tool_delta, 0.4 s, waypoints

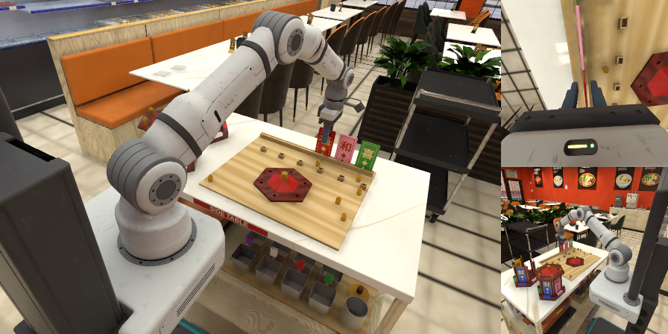R 303 531 948, 1 100 0, -53 0 -85, 24. Base. Camera 1528, 3 58 81, 100 -6 0

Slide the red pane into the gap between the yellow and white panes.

R500500500500500500476 B500500500
